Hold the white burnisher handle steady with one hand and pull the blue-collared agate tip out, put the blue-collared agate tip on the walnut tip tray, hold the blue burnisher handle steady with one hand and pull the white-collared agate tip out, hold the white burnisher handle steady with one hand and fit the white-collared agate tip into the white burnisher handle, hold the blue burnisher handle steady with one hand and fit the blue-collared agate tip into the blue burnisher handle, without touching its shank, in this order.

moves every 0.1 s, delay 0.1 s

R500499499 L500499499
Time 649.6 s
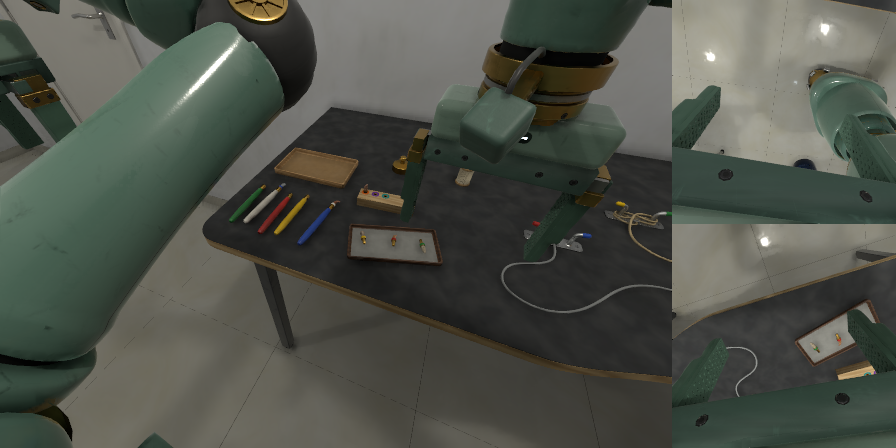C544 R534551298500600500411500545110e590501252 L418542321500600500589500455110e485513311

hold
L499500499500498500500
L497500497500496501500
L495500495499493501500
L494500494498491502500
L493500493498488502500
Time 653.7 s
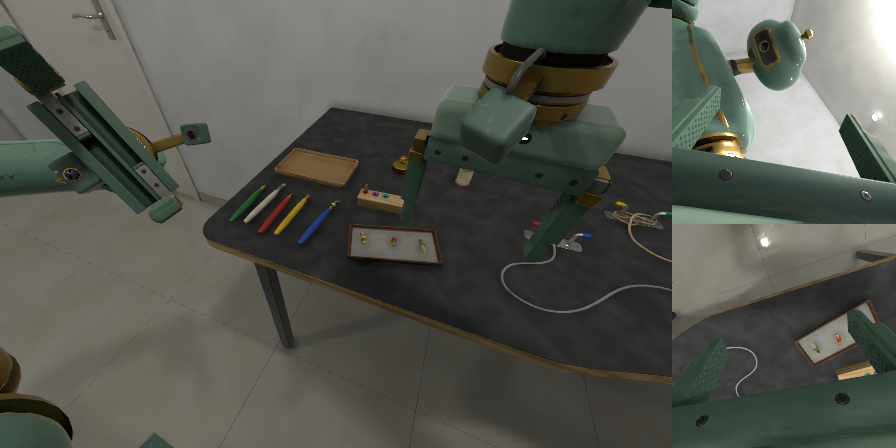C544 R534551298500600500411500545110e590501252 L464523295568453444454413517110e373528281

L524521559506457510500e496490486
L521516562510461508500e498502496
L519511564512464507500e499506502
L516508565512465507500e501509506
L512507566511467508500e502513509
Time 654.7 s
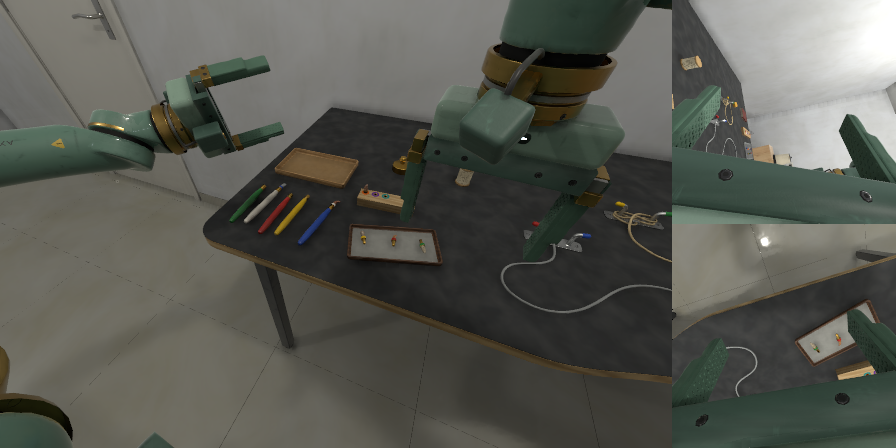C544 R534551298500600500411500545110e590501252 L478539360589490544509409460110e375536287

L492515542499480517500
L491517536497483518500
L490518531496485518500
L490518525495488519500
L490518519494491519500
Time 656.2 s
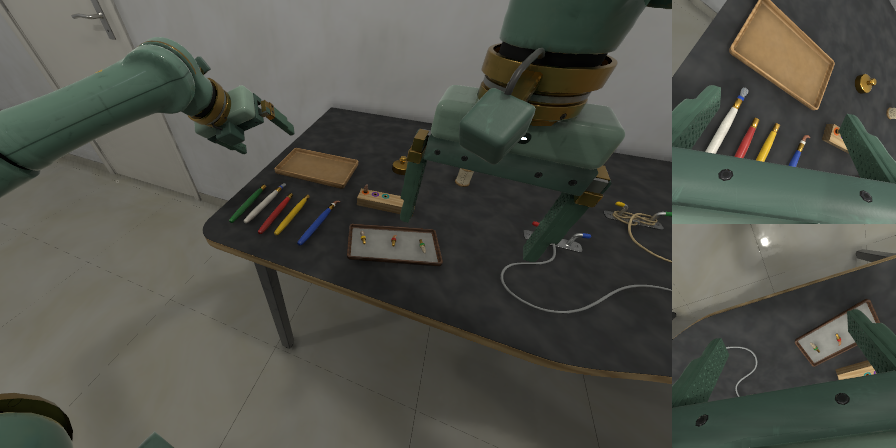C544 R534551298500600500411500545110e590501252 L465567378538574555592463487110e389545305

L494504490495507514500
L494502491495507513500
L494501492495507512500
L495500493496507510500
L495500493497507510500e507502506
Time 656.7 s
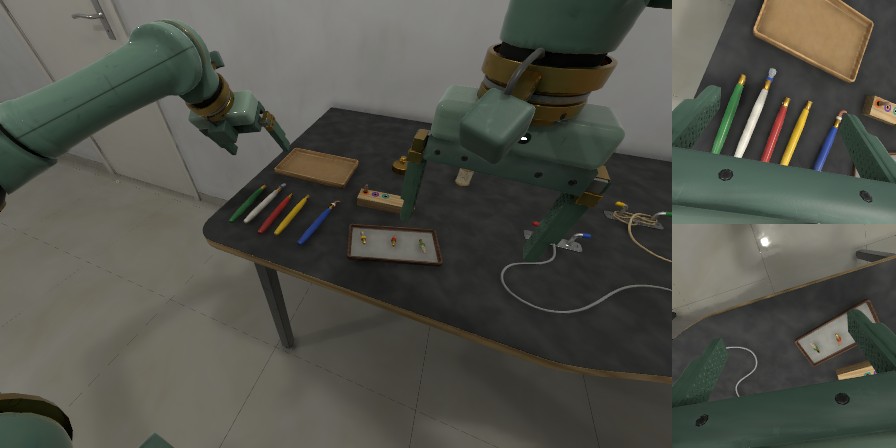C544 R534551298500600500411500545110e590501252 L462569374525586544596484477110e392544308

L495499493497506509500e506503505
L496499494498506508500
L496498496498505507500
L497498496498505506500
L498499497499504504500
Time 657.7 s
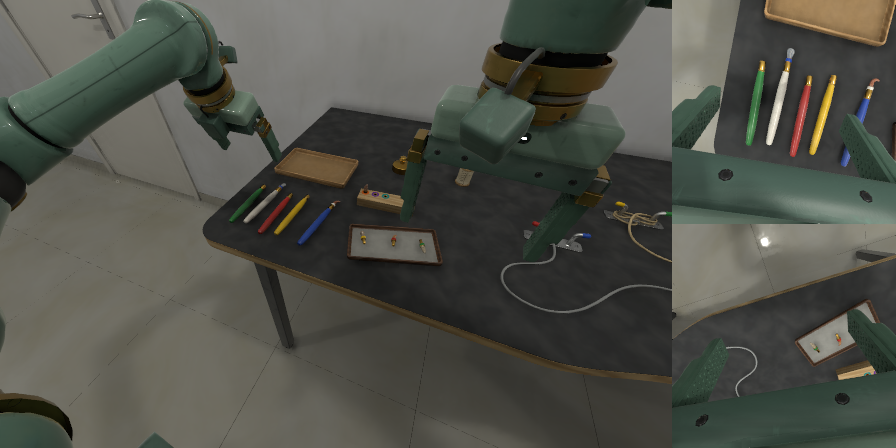C544 R534551298500600500411500545110e590501252 L459568370515592536593500463110e396544311

hold
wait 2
L499499498
hold
L500499499
hold
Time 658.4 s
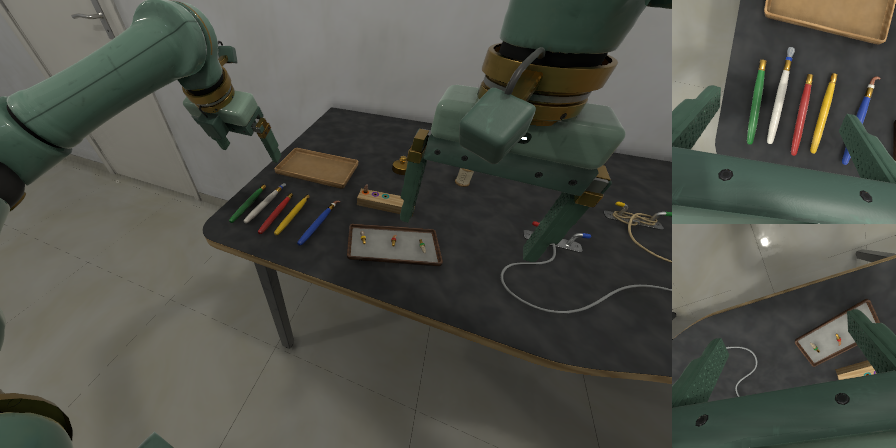C544 R534551298500600500411500545110e590501252 L459568370514592536593500462110e396544311

hold
R501503503499503501495 L500508501500500500460
R502506507498507503484 L500518502500500500460
R503510512497511504500 L502529505500500500460
R503512516497513505487 L503534508500500500460
R503514518496515506500 L504533509500500500460
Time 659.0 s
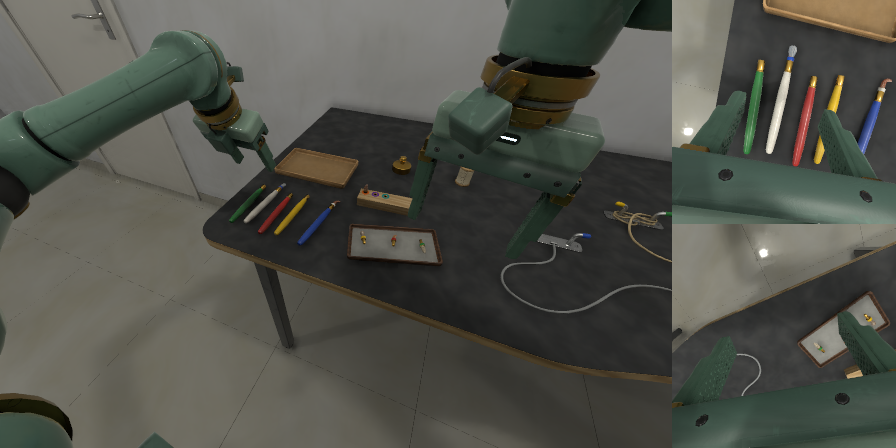C544 R535555303494600496419497558081e591506255 L460580372514592536593500463038e396548311

R504515519495516507488 L504528509500500500481
R505515520496516507500 L503519507
R505516520496517506487 L501511504
R504515519496517506500 L501504501
R504515520496517507487 L500501500
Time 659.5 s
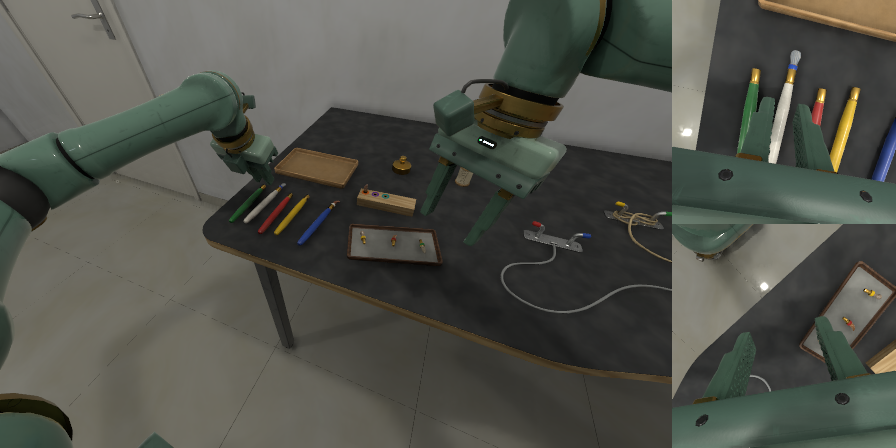C544 R537564314480598491442495581056e591516259 L461589376514592536593500463019e398552311

R504515521496517507500
R504515521496516506488
R504515521496516506500
R504515520496516507491
R503513518496515506500
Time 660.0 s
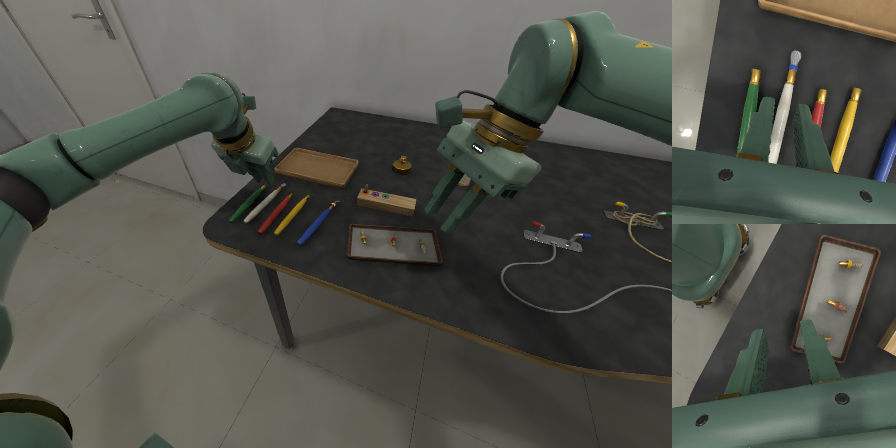C544 R540573326465593492471497596022e588526264 L461590376514592536593500463019e398552311

R503510515497513505496
R502508511498509503500 L500499499
R502505507499506502500
R501502503
hold
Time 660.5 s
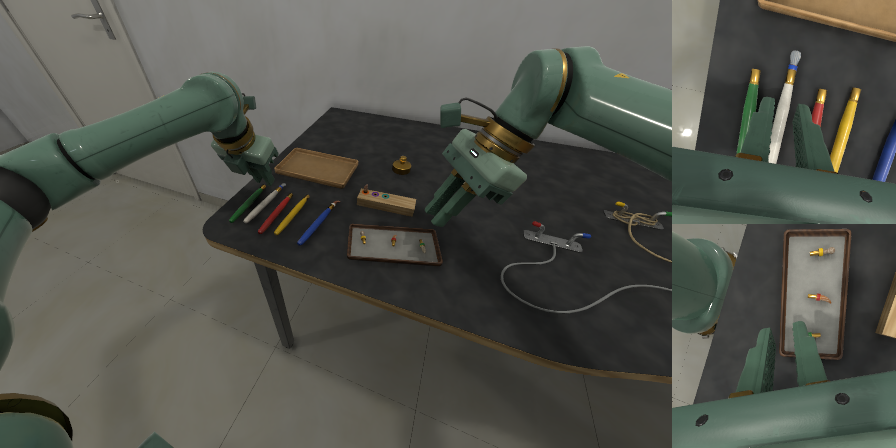C544 R541577331458591494486500599018e586531265 L461590376514592536593500463019e398552311

hold
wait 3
R500498499
hold
hold
hold
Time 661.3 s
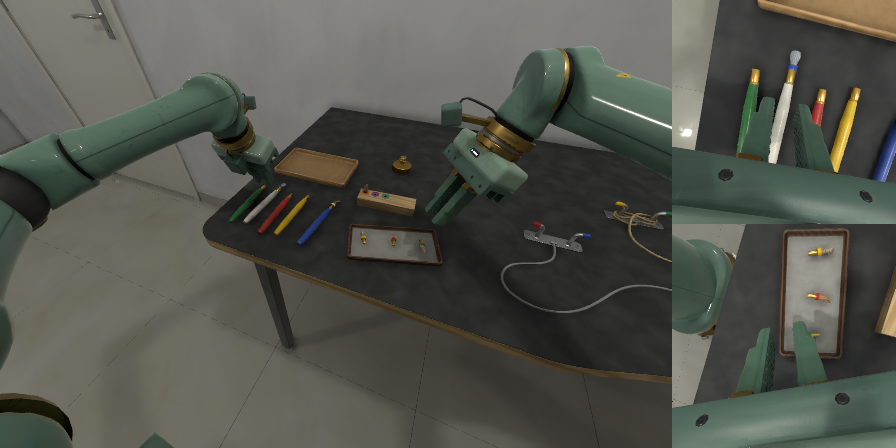C544 R541577331458591494486500599018e586530265 L461590376514592536593500463019e398552311

L502509500501501500500
L503520501
L503525501500501500500
L502524500500501500500
L501517500
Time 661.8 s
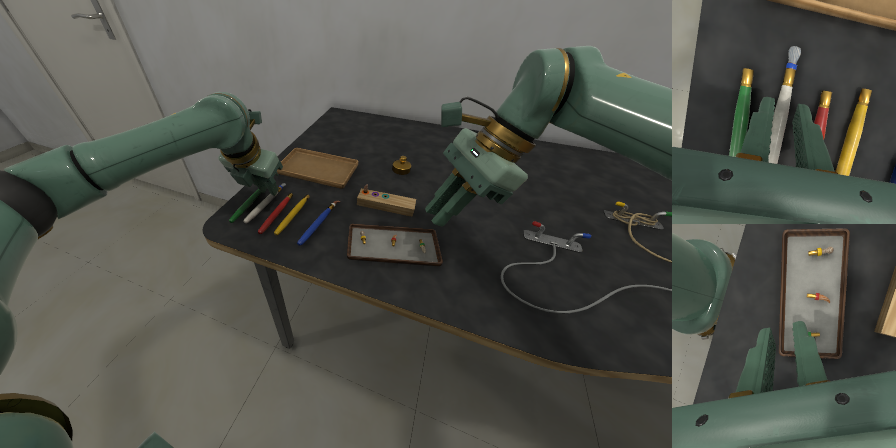C544 R541577331458591494486500599018e586530265 L462600376515592536592500461019e398555311

L500508500
L500503499
hold
hold
L499500499500500500481
hold
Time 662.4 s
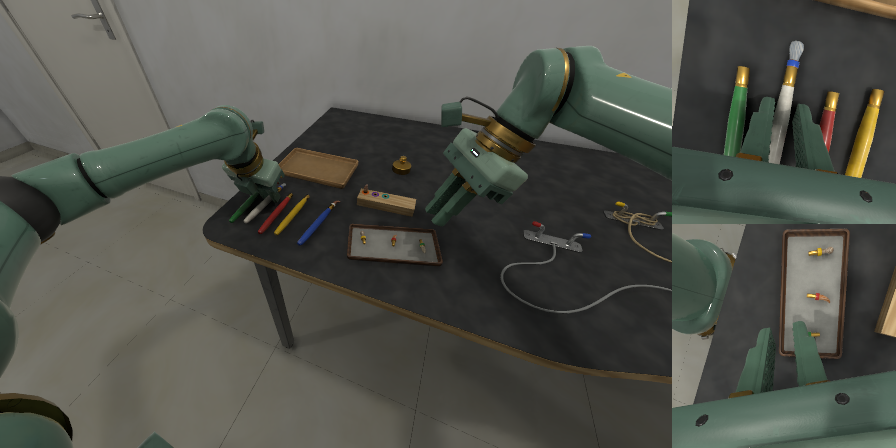C544 R541577331458591494486500599018e586530265 L462602376515592536592500461018e398556311

hold
L500500500
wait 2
R494498502 L500490500
R487497504 L502480498501502499500
R481496505 L512479491502507497500
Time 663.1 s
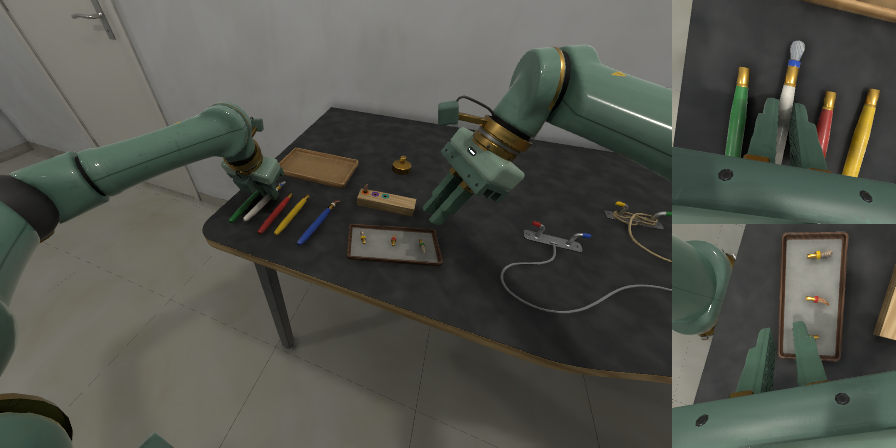C544 R538576332458591494486500599018e584530266 L463598376516592536592500460012e398555311

R477496506 L523484483503511496500
R479499506 L530490479503515496500
R484502506 L533494477503517495500
R490502504 L535496475504517494500
R495501501 L534496475504517494500
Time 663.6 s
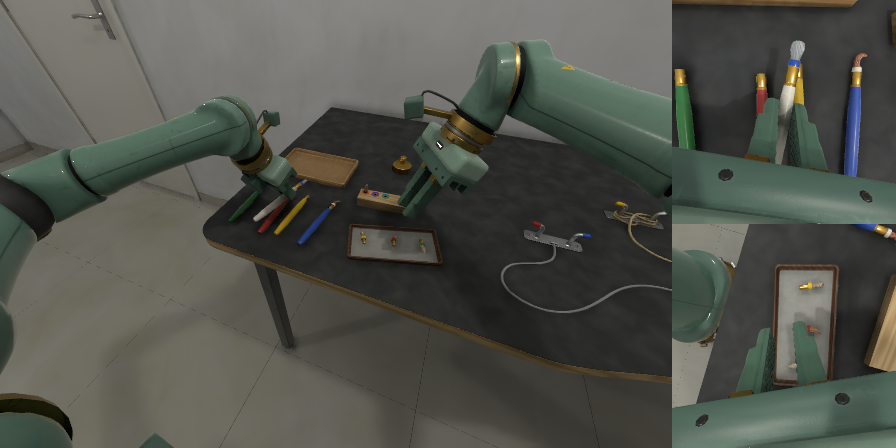C544 R529576335458591494486500599018e574530270 L479593365533587535577496437012e398556310

R498500500 L533495475504518494500
L533495475504518494500
L534495474504517495500
L534496474504517495500
L533496474504517494500
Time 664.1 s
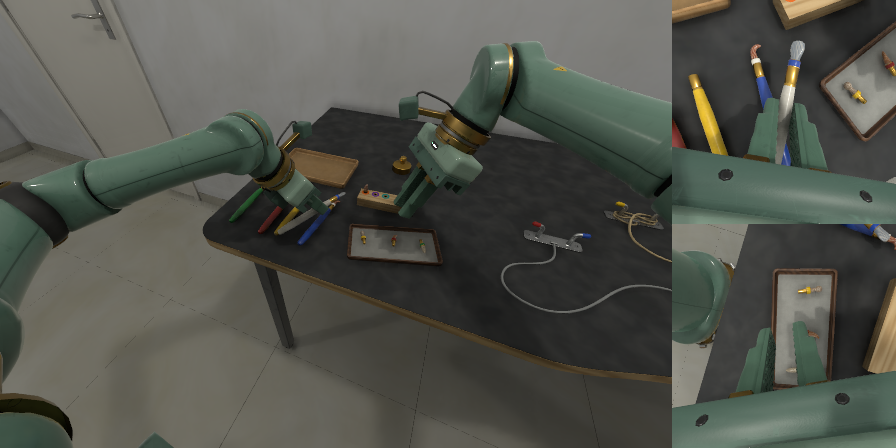C544 R528576336458591494486500599018e574530270 L497591351552580528552496415012e401560312

L533495474504517494500
L533495474504517494500
L532496475504517495500
L528496477503515496500
L522496481502512496500
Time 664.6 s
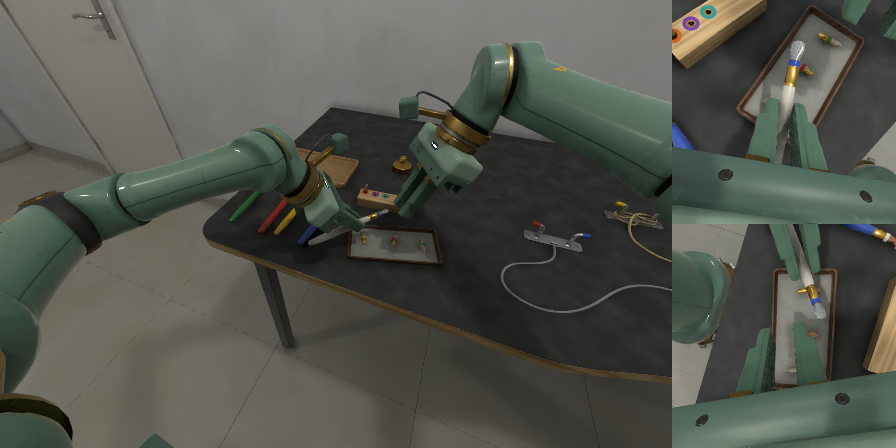C544 R528576336458591494486500599018e574530270 L514589338567573515523499403012e409566315

L514497487502508497500
L508498493501505498500
L504499496
hold
hold
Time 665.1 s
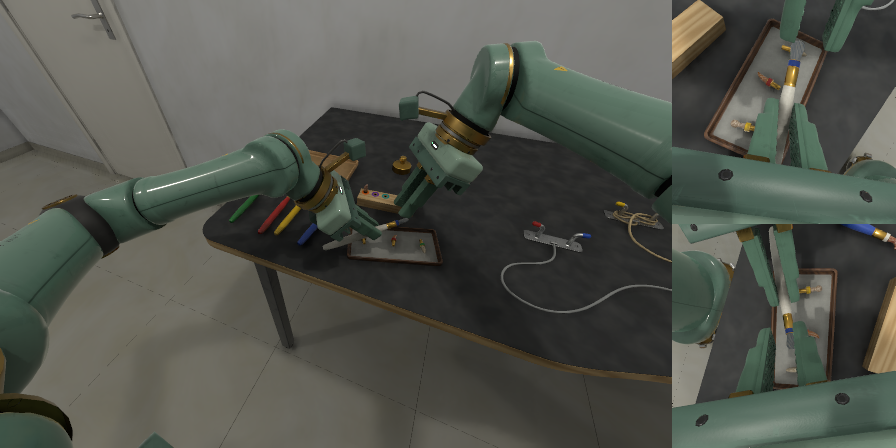C544 R528576336458591494486500599018e574530270 L519588334570571510514500401012e412567315

hold
R499504500
R499510501
R498513501
R497513501
R498511500499500499500
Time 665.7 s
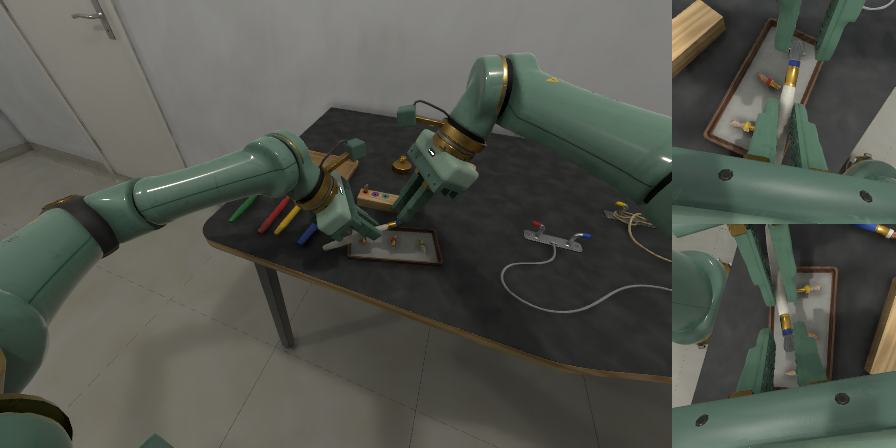C544 R528581336458591494486500599018e573533270 L519588334570571510514500401012e412567315

R499507499
R499503499500501500500
R500501500
hold
hold
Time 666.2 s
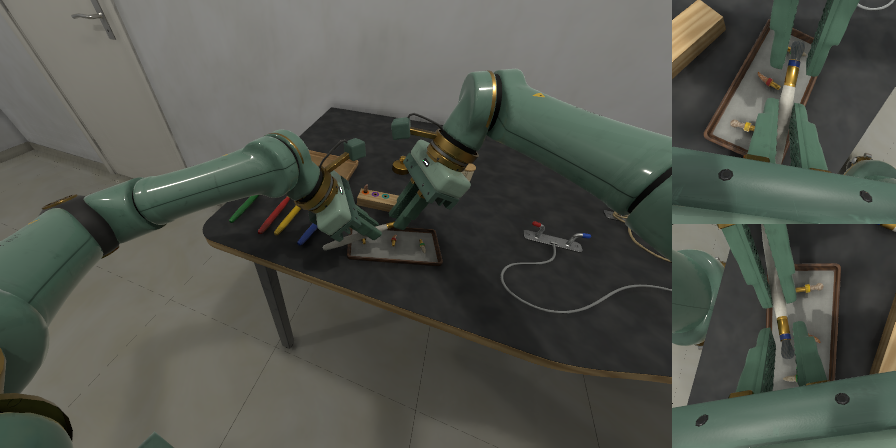C544 R528584336459591494487501599018e573535271 L519588334570571510514500401012e411567315

R500499499500500500482
hold
hold
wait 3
R502498500
R504497500
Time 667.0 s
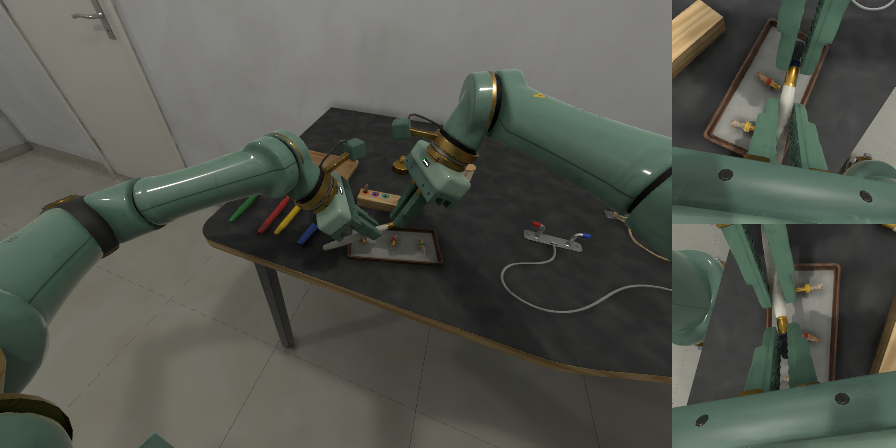C544 R528584336459591494487501599009e573535271 L519588334570571510515500401012e412567315

R506497500
R508497501
R509496501
R511495501501500499500
R512495501
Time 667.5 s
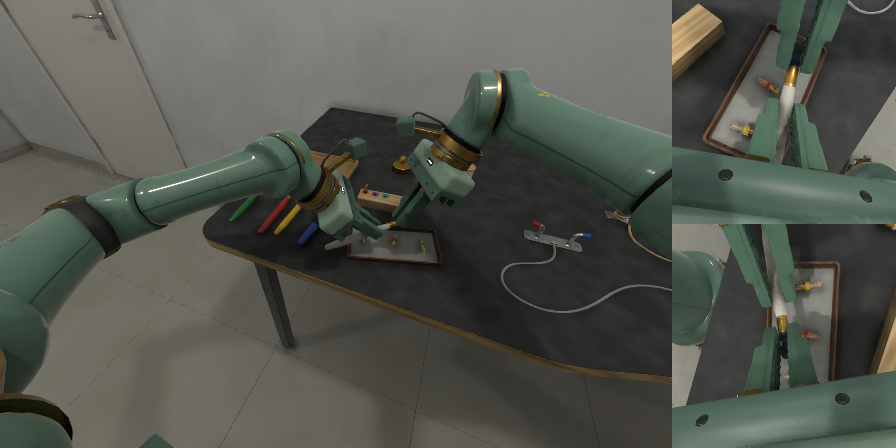C544 R529583336458590494486501599009e574534270 L520587334571570510514500401012e412567315

R509495500
hold
R501499500
hold
hold
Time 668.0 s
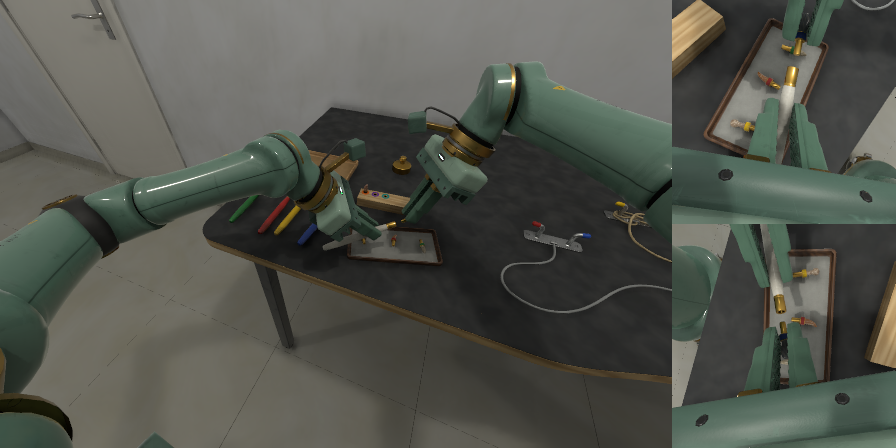C544 R533582337459591494486500599009e574533270 L519588334570571510514500401012e412567315

R505498492 L494500504500497501500
R509497485500501501500 L488501510499494502500
R509499487500503506500 L482501514498490503500
R505504494500506510500 L476502518497487504500
R502508500499508512500 L472503521497486505500
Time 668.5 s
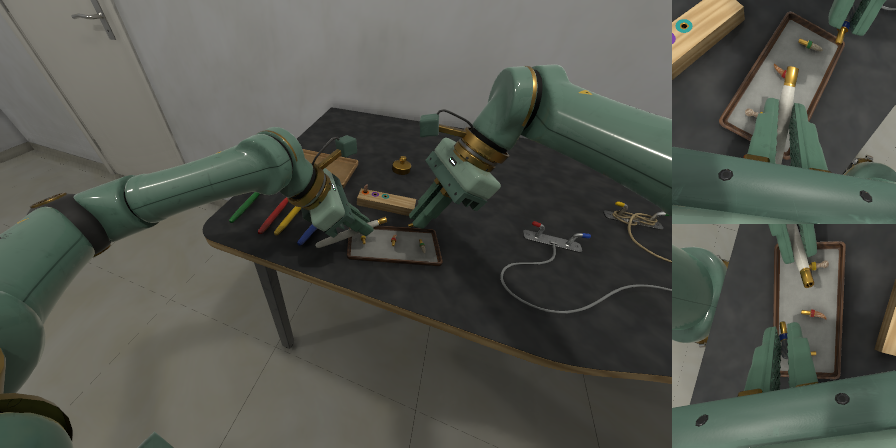C544 R536582333453588496490499599009e586536266 L513589339566573516526498403012e407565314

R500509504499509514500 L470503523497485505500
R499509505500509514500 L469503523496484505500
R499511505500509514500 L470502523496484505500
R499516504500507511500 L469502523497484505500
R500521504500505508500 L469503522497484505500
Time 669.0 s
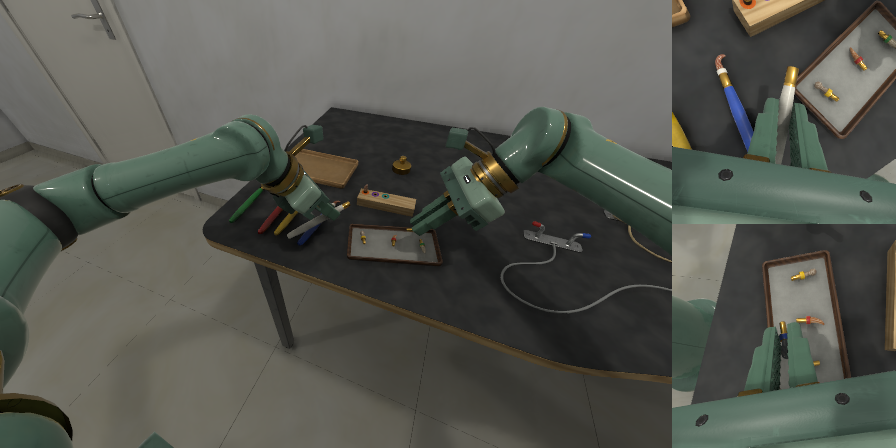C544 R536588335433574504506500600009e592549262 L497590352552580528553495415012e400559311

R500520502501503504500 L469503522496484505500
R500515500 L469503522496484505500
R500508499 L470502521497484505500
L469502522497484506500
L469503522497484506500
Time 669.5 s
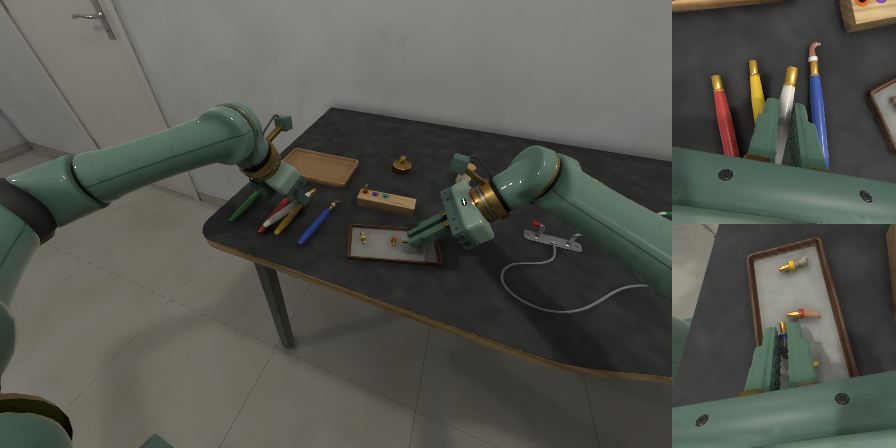C544 R536596336429570507510500600009e592554261 L480592364535587535576496436012e398556311

L469503521497484505500
L468505521497485505500
L470508519497486505500
L481514513498490503500
L493518505499495501500
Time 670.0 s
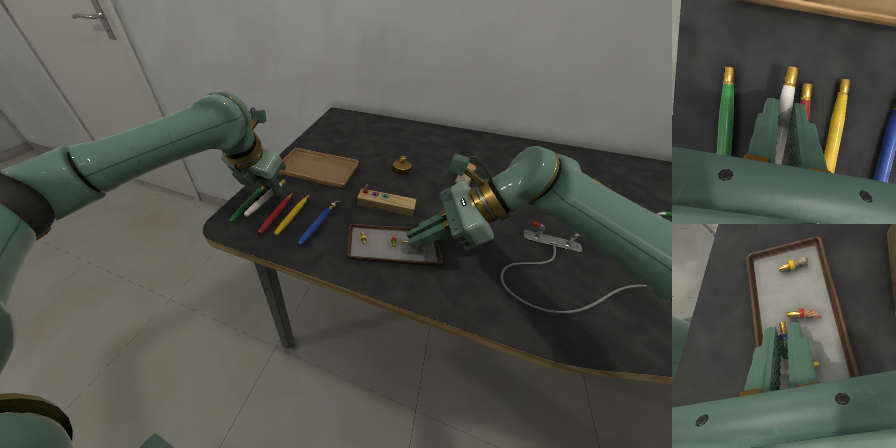C544 R536596336429571507510500600009e592554261 L463596376516592537591500459012e398555311

L498514501
L499507500
L500502499
hold
hold
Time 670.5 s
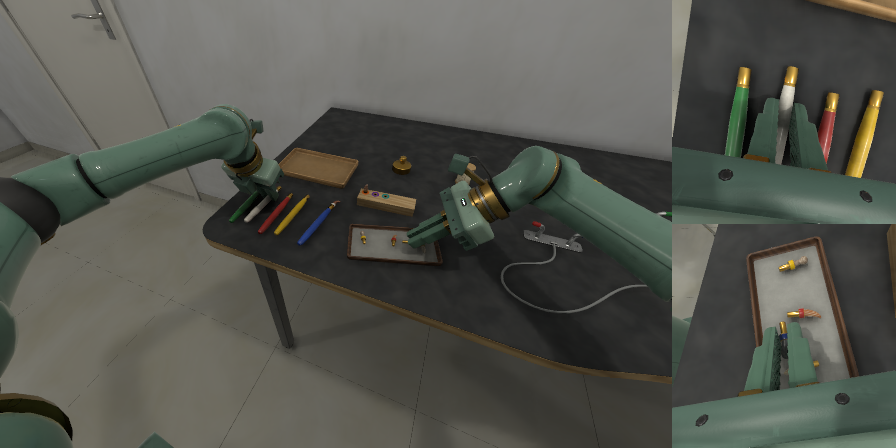C544 R536596336429570507510500600009e592554261 L462602377515592536592500462012e398557311

hold
R499501499
R498503499
R498504499
R498505499
R498505498
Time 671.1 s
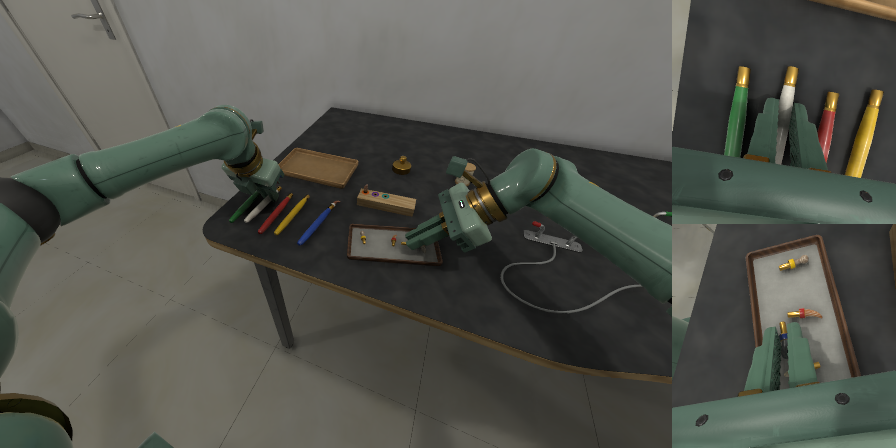C544 R535598336429571507510500600009e591555261 L462602377515592536592500462012e398557311

R499504499
R500504499
R500505499
R500505499
R500504500
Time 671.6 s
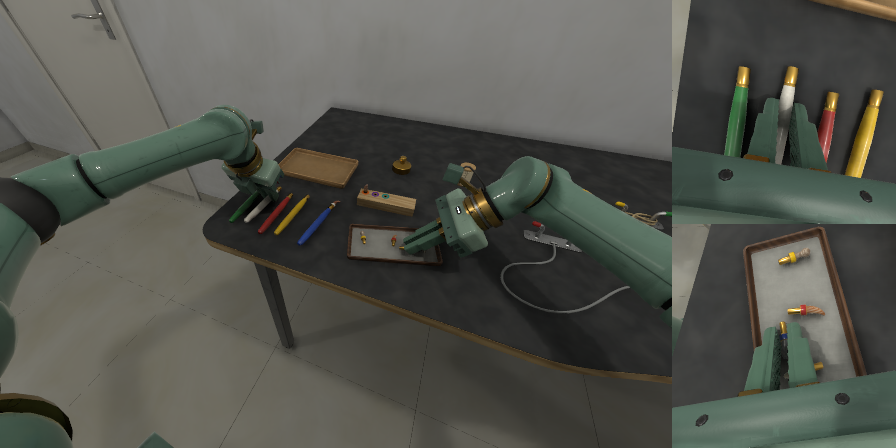C544 R535601335429570507510500600009e591556261 L462602377515592536592500462012e398557311

R500499499
hold
hold
hold
hold
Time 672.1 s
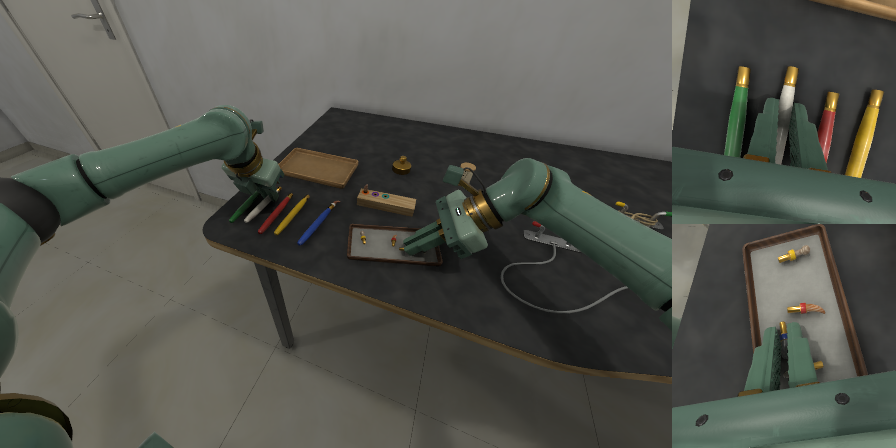C544 R535601335429571507510500600009e591556261 L462602377515592536592500462012e398557311

hold
R500499500500500500510 L500499499500500500510
R499499500500500500508 L500499499500500500507
hold
hold
L500498500
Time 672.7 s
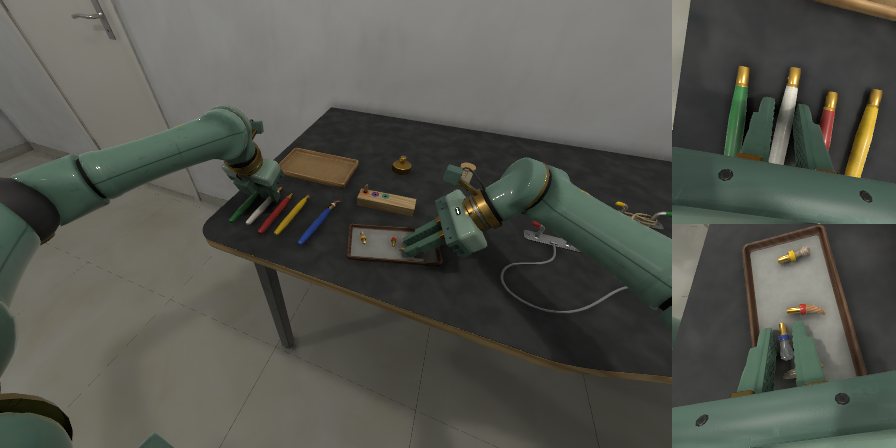C544 R535601335429571507510500600017e591556261 L462602376515592536592500462019e398557311

R502492499 L500491500
R503484499 L501483499
R503477499500498497500 L511480494
R503475499500495493500 L523482488500501500500
R503477499500493490500 L533490483500502500500
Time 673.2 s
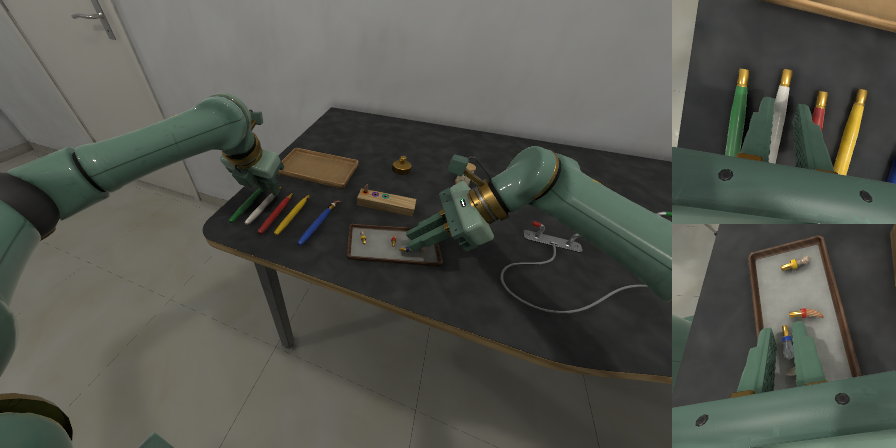C544 R536593335432573505507499600017e591550262 L466595375515592536592500461019e400555313

R502480499500492488500 L540497480500503500500
R501482500500492488500 L543501478500503500500
R501483500500492488500 L542501478500503500500
R501484499500493489500 L537501481
R501486499500494490500 L531501484500502500500
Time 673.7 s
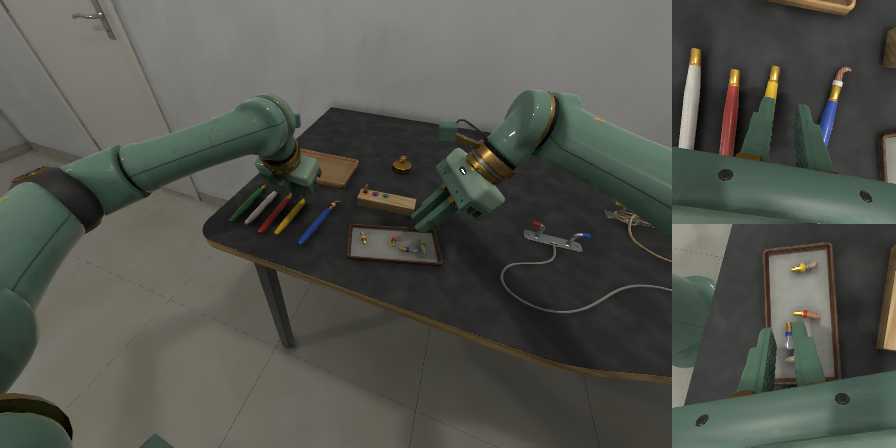C544 R537583335449586497493499600017e583536267 L487594364517592535590500457019e413558319

R501490500500495492500 L521500489
R500493500500497495500 L512500494
R500496499 L506500497
hold
hold
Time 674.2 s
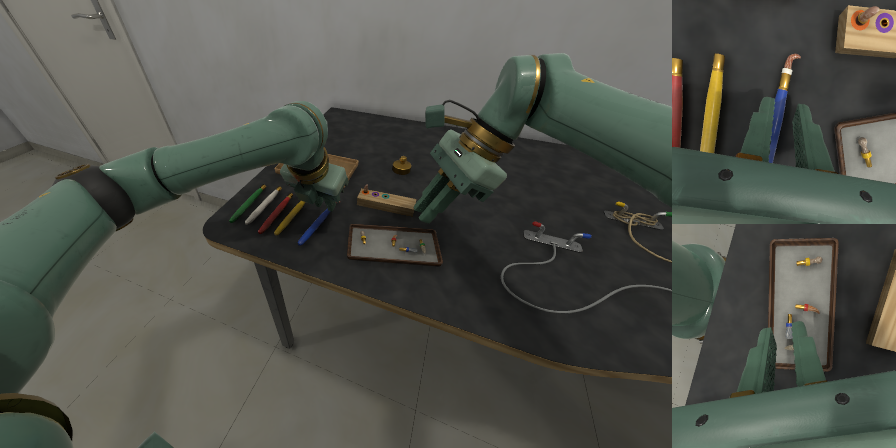C544 R538579335458590494487500599017e579532268 L496595360517592535590500455019e418559321

hold
L497505498500501500500
L494510496500502500500
L495513497
L498514499500501500500
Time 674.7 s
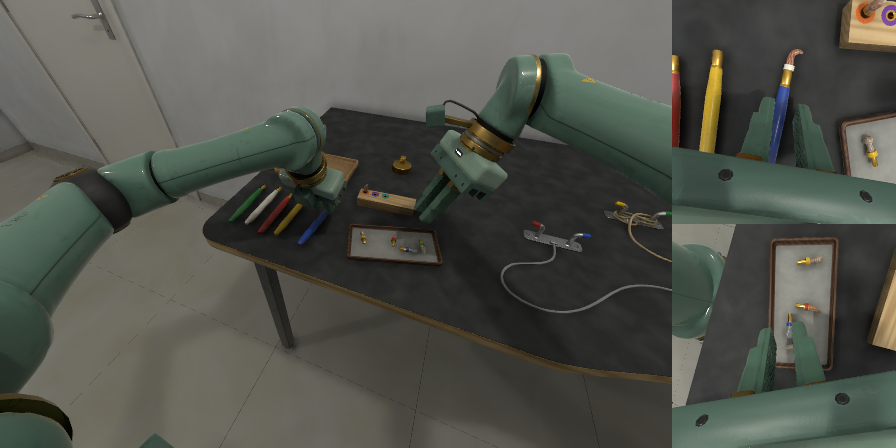C544 R538579335458590494487500599017e579532268 L494598359518592535589500454019e416561320

L500511499
L500505499
hold
L500500499
L500500500500500500481
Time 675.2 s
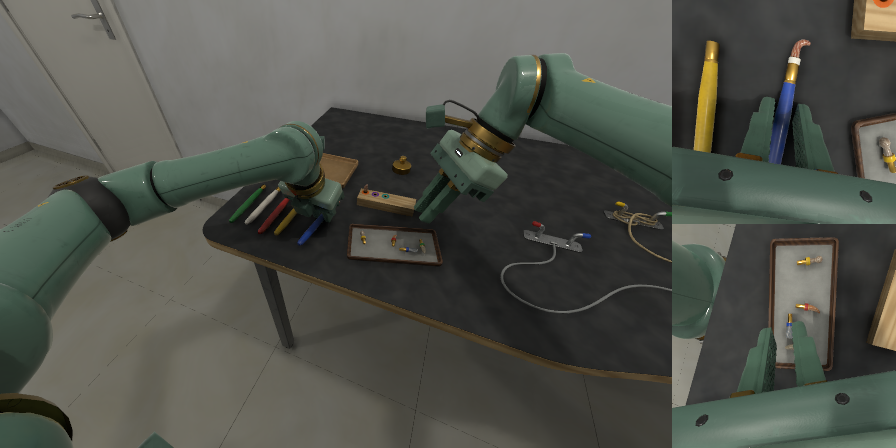C544 R538579335458590494487500599017e579532268 L494602359518592535588500453019e416562319

hold
L500499499
hold
hold
hold
L500489500
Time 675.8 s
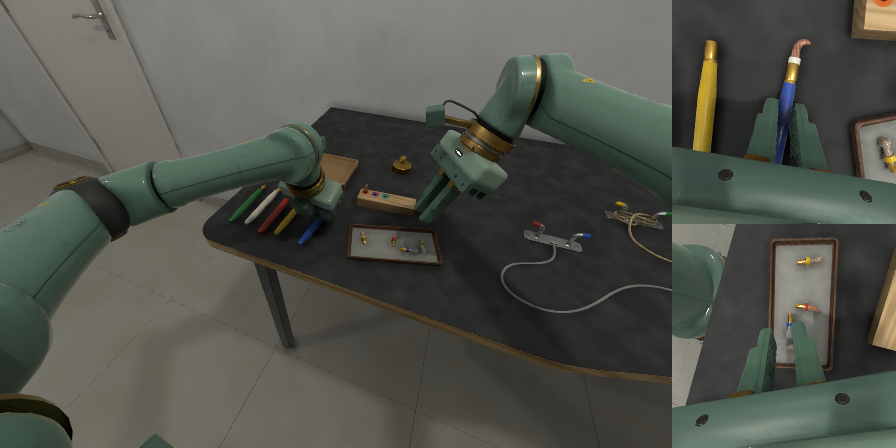C544 R538579335458590494487500599017e579532268 L494602359518592534588500453012e416562319

L501480499500501499500
L505480494501506498500
L509484490503511497500
L513490488503514495500
L515494486503515494500
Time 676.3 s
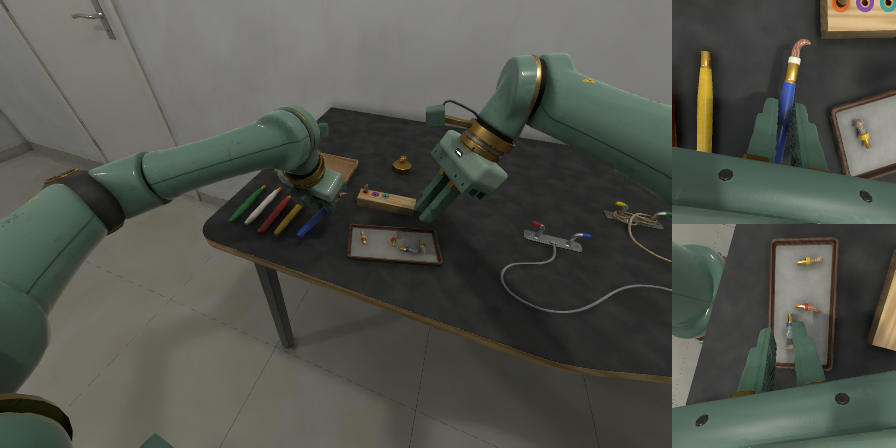C544 R538579335458590494487500599017e579532268 L498593356527590534581498441012e414560319

L515496485504515494500
L515495485504516494500
L515495485504516494500
L515496485504516494500
L514496485504516495500
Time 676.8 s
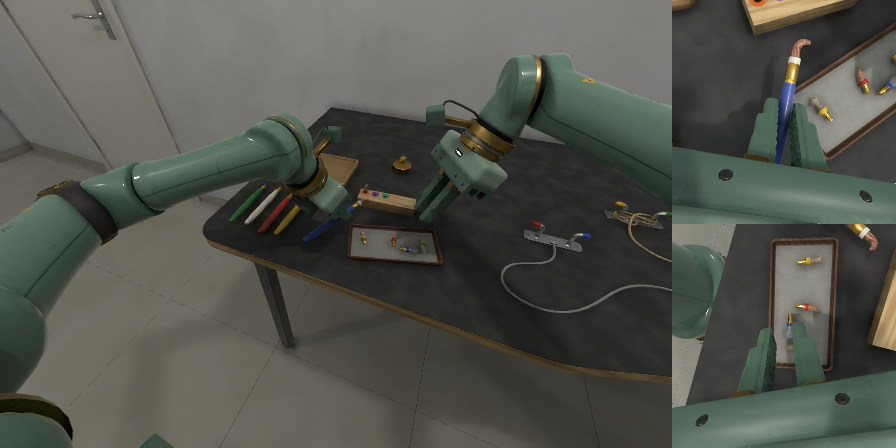C544 R538579335458590494487500599017e579532268 L506591348547583530559495420012e412563317

L514495485503516495500
L514496484503516494500
L515496483504516494500
L514495484504515494500
L514495484503515494500
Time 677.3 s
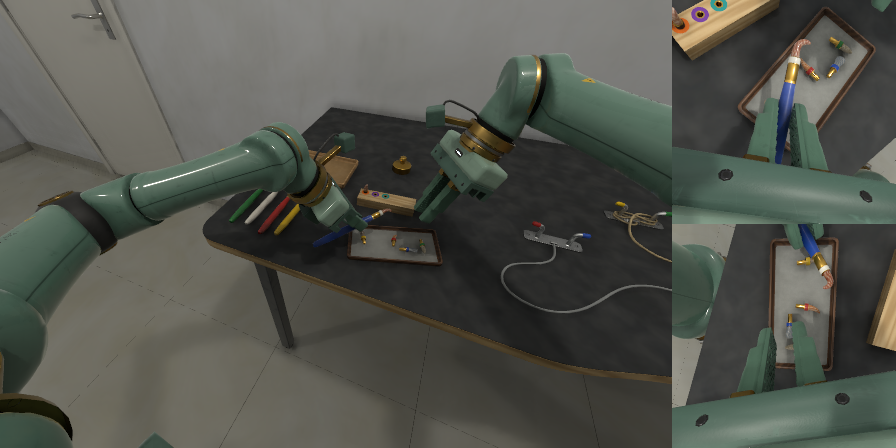C544 R538579335458590494487500599017e579532268 L514589339562576519532497405012e411567315

L512496486503514495500
L509497489503511496500
L506497492502507497500
R498499500 L504498495501504499500
R492498501501499500500
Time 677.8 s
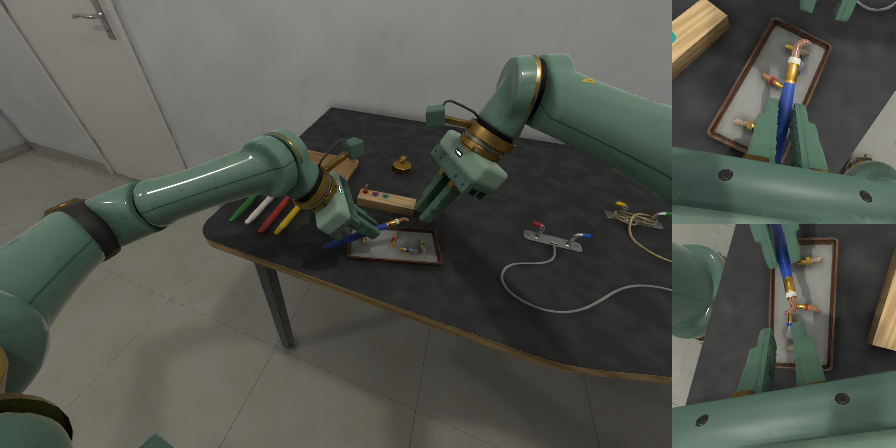C544 R537579335458590494487500599017e579532268 L519588334570571510515500401012e412569315

R486498501 L500500499500501500500
R482502502
R483505502500500499500
R488505502
R494503501
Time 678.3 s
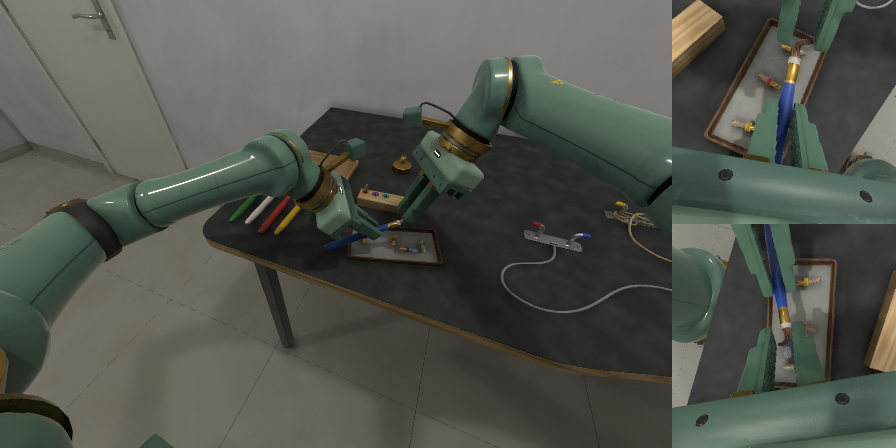C544 R530580337459591494486500599017e573533270 L519588334570571510514500401012e412569315

R497501500
hold
hold
hold
R498502498
R496505498
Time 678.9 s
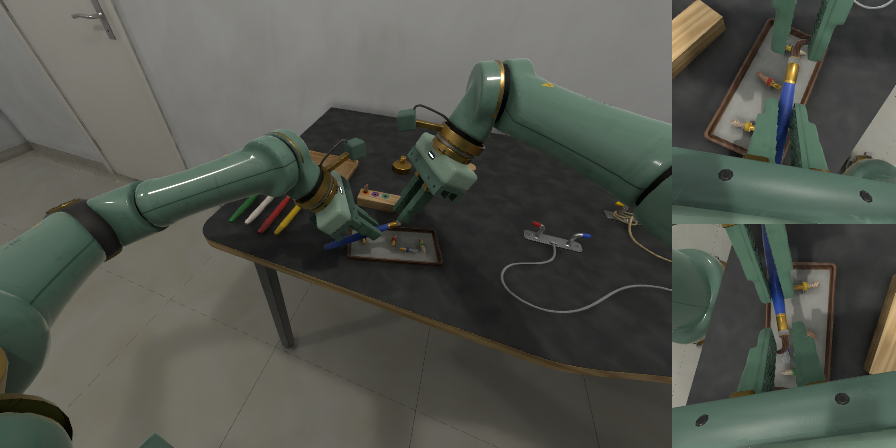C544 R529581337459591494486500599017e573533270 L519588334570571510514500401012e412569315

R497506498
R499505499
hold
hold
R499500499500500500483
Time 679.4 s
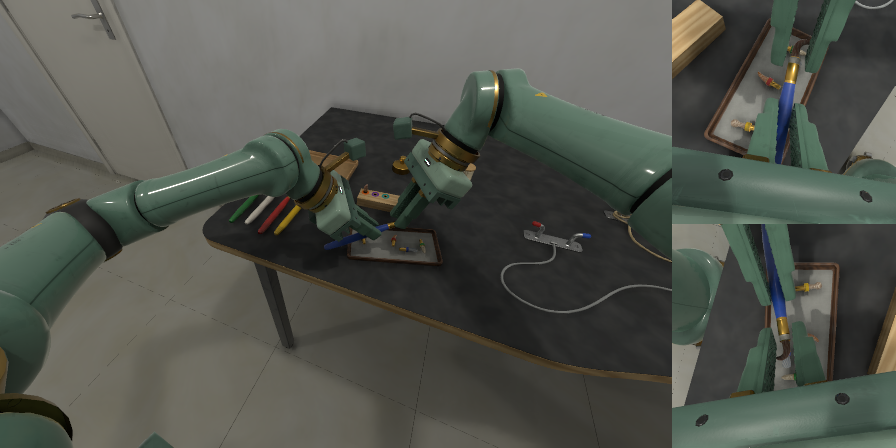C544 R528584336459591494486500599017e573534271 L519588334570571510514500401012e412569315

hold
hold
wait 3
R502498500
R504498500
R506497500
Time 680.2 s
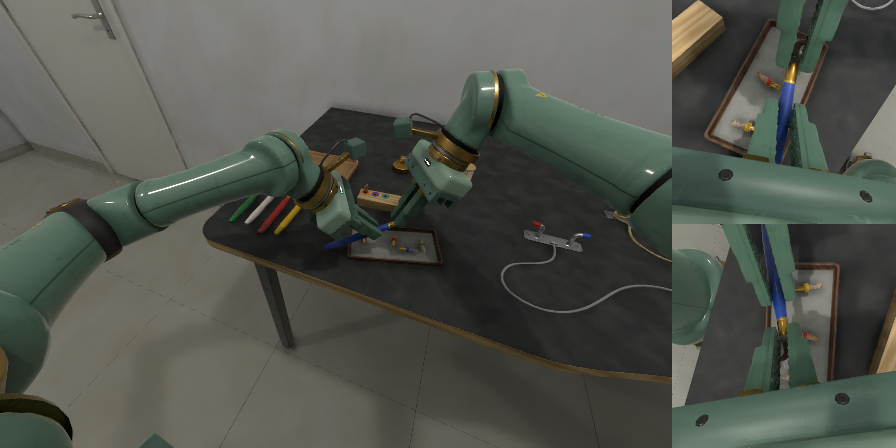C544 R528583336458591494486500599009e573534271 L519588334570571510514500401012e412569315

R508497501
R509496501
R511496502
R511495502
R508496500 L499499499500500500500
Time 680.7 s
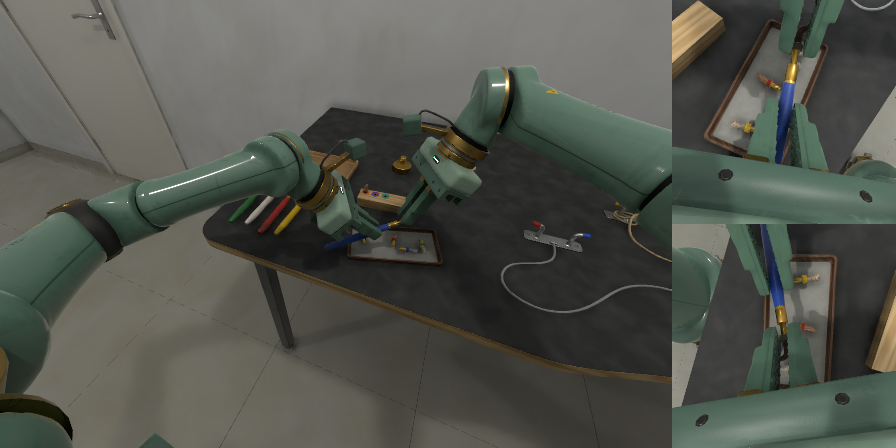C544 R532582337458591494486500599009e574534270 L519588334570571510514500401012e412569315

hold
R502499500
hold
hold
R504496496 L497500503499497501500
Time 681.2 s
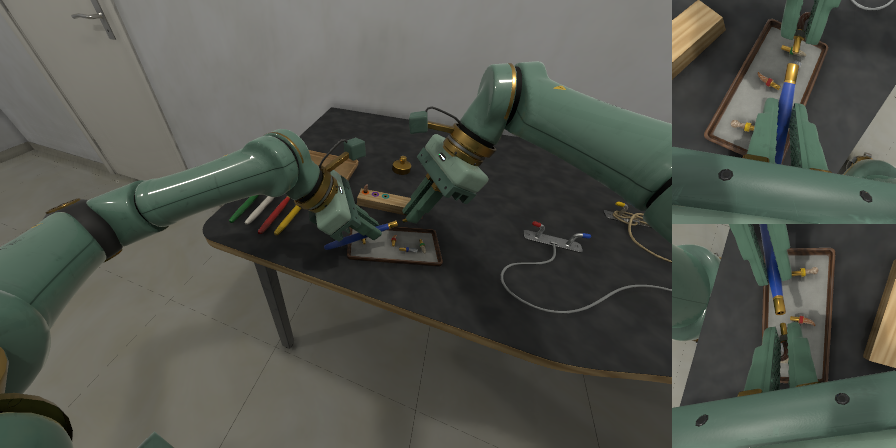C544 R533582337459591494486500599009e574533270 L519588334570571510514500401012e412569315

R509492494 L494501506498493502500
R510492494 L491502509498490504500
R507494495 L488502512498487505500
R504496496 L486503515497485505500
R501498498 L485503515496484505500
